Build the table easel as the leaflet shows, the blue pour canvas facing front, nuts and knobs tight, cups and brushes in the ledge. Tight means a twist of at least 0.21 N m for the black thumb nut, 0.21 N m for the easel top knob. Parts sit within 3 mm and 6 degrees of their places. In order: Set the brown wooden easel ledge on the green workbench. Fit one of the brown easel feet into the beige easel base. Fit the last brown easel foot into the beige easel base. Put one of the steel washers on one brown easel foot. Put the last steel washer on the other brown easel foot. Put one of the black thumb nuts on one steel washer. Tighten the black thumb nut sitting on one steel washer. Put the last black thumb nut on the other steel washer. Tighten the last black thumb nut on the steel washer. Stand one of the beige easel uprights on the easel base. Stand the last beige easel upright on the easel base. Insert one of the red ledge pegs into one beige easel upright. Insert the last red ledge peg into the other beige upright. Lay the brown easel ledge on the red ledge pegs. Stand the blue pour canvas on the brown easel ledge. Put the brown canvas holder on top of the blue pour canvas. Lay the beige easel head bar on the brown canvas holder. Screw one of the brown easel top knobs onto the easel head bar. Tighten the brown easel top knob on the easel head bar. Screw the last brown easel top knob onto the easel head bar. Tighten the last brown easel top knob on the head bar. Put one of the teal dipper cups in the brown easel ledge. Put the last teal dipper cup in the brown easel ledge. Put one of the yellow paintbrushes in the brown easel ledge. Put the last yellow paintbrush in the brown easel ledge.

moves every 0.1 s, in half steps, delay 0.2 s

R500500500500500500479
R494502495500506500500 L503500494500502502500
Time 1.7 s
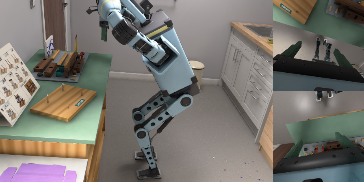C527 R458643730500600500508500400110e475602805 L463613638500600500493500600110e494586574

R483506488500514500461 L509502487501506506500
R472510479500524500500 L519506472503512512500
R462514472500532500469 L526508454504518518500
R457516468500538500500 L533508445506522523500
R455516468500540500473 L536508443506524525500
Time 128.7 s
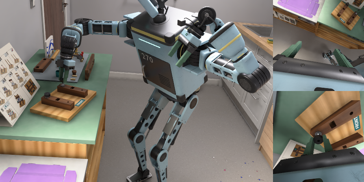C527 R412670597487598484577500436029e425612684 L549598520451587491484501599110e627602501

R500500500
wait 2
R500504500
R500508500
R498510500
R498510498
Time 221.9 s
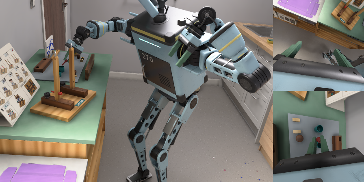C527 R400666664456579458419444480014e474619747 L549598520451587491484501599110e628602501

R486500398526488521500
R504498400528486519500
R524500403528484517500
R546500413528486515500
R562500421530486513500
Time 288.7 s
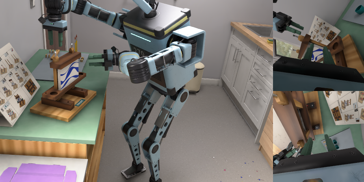C527 R405617596500600500403500525040e419576671 L447636603401510487506596526032e515618536

R427490582502496500500 L508488396531504490500e619482421
R429492584500496500500 L509500392529504490500e626488432
R431492585500494500500 L509504394527504490500e623488446
R435492589 L507504394527504490500e618484459
R440494593500496500500 L509502394527504490500e611480471
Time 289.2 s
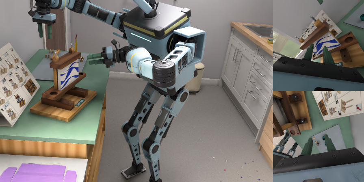C527 R385614617500600500402500522040e416578686 L450628578403522496516584552032e543611515

R448494596500496500500 L510502397527504490500e598474482
R452498600502496500500 L516504397529504490500
R458498601502494500500 L534502402531504488500
R464500599 L555502416531504487500
R468500594500496502500 L569500437527502486500
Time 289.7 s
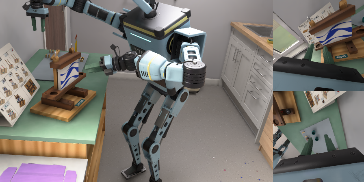C527 R369612642501600500402500517040e416580700 L453629550405530506525566571032e572606509

R473500586500496502500 L576502460523500486500
R474500576500496500500 L574502474521498488500
R476502568 L568502483517498489500
R479500562500498500500 L563504489515498489500
R479500562 L563504491515498489500
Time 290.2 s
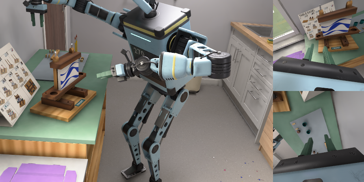C527 R360612666500600500401500513040e418583712 L472629536409538515532543584032e595595512

R474502576502496500500 L577504490519500488500
R470504592502496500500 L595506492521500484500
R474516602500496502500e510504531 L607502491523500484500
R482530601500494502500 L609502491525500484500e592568558
R490550596500494500500 L603502490525502486500e577554561
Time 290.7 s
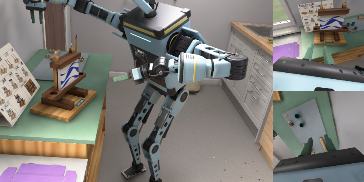C527 R353613686501600501401500511040e419584717 L492630533413544521534525591032e616600520

R499566586500496500500 L593504488521500486500
R510578577500496500500 L566502483515500487500
R516584570502494500500 L538504483511500491500
R519588566 L515502487
R519588564500496500500
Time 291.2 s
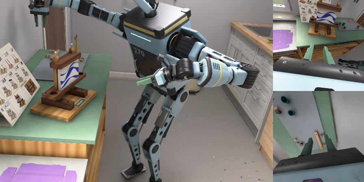C527 R351627710500600500400500506040e423591730 L517630530418548529535503594032e635614535

R519586564498496500500
R521586564500496500500 L500502500
R521586564500496500500
R521586564500494500500
R519586566
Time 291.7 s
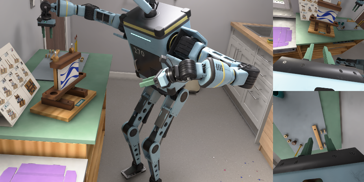C527 R355650728500600501400500502040e431601743 L519631529419549531535500594032e635614535

R519584564500496502500
R516576553
R513564541500498500500
R506548523500498500500
R501536508
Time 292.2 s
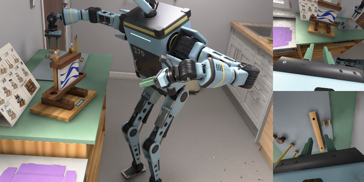C527 R360673744500600500400500498040e437606749 L519631529419549531535500594032e635614535

R500520500
hold
hold
hold
R500508500
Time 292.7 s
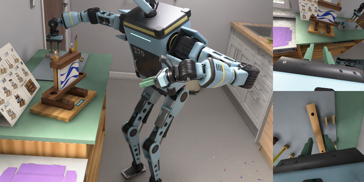C527 R361681747500600500400500497040e436607749 L519631529419549531535500594032e635614535

R500516500500498500500
R500522500
R498526500
R500526500
R500520500
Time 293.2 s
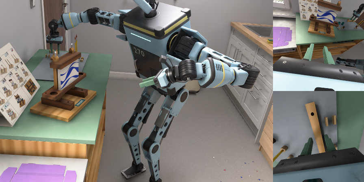C527 R361685747500600500400500496040e436607748 L519631529419549531535500594032e635614535

R500510500
hold
hold
R500500500500500500460
hold
hold
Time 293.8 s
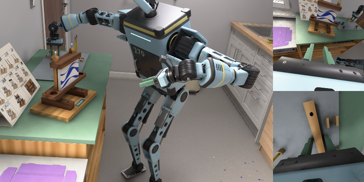C527 R361688747500600500400500496040e434608747 L519631529419549531535500594032e635614535

hold
hold
hold
R500486500
R500474498
R503462490
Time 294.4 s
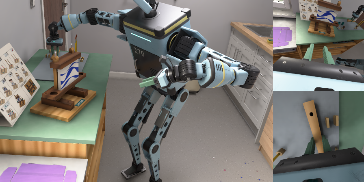C527 R361688747500600500400500496024e434608746 L519631529419549531535500594032e635614535

R508456477500502500500
R516456451
R524460428500504500500
R529462412500506500500e519504514
R530460406e511504507
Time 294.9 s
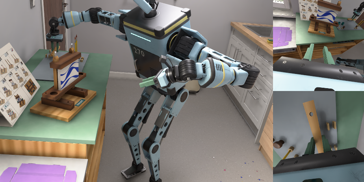C527 R363678740499600500400499497024e438607751 L519631529419549531535500594032e635614535

R532458404498504498500e504502500
R532458404498506498500e496498498
R532460404500506498500
R530458402500504500500
R530456402498504500500
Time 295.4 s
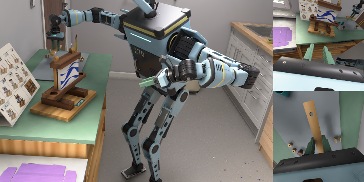C527 R372667715499600501400499502024e441607753 L519631529419549531535500594032e635615535

R530458404498506498500
R530458404500506498500
R532458404500504500500
R532458404500504500500e465478463
R530458406500506500500e463472457
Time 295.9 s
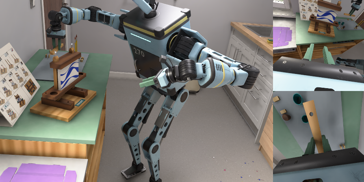C527 R381655689500600501400500507024e435604747 L519631529419549531535500594032e635615535

R530458404e462470453
R530458406498504498500e462472447
R532456406498506498500e463470441
R532456404500506500500e465466437
R530458404500504500500e470464431 Le500504500
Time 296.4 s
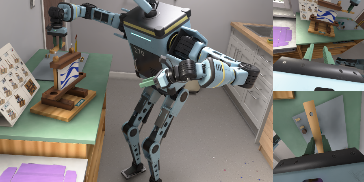C527 R390644664500600500401500512024e426598735 L519631529419550531535500594032e635614535

R530458404500504500500
R530458406500506500500
R530454404498506500500
R532458406500506500500
R532458406500504500500e491462417
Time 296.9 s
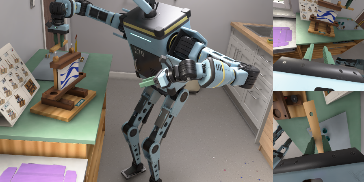C527 R399632639500600501401500517024e418588716 L519631529419549531535500594032e635614535

R530458406500504500500e497460413
R530458404498506500500
R530456404
R530456404500504500500
R530458406500506502500
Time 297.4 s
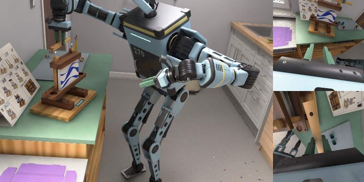C527 R408621613500600500402500522024e416579692 L519631529419550531535500594032e635614535

R532458404500506502500
R532456406500506500500
R530458408498504500500e542470405
R527462414498504502500e545476411
R524472426498504502500
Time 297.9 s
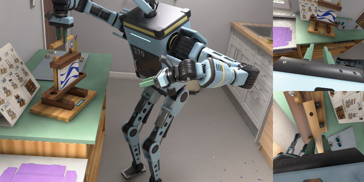C527 R417610588501600501404500526024e422572666 L519631529419550531535500594032e635614535

R514496453
R503516482
R498516498500500500500
R500506502
hold
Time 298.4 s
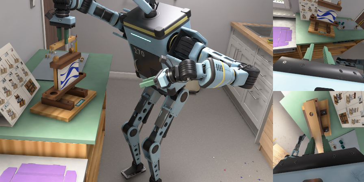C527 R422608575500600500404500528024e430570650 L519631528419549531535500594032e635614535

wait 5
R500500500
hold
hold
R500506500
R500510500
R502512502502502500500
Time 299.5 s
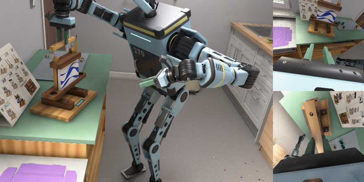C527 R422608575500600500404500528024e430570650 L519631529419549531535500594032e635614535

R502510502
R502506500
R500502500
hold
hold
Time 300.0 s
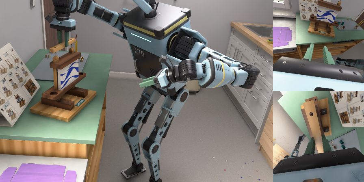C527 R422610575500600501404500529024e429571651 L519631529419549531535500594032e635614535

R500504500
R500508500
R500510500
R500510500500502498500
R500514500
R500518500
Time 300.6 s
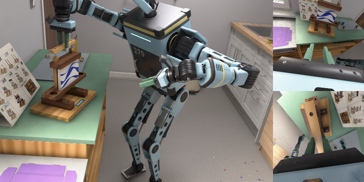C527 R422612575500600501404500529024e429572651 L519631529419549531535500594032e635614535

R500518500
R500518500
R500514500
R500510500
R500504500
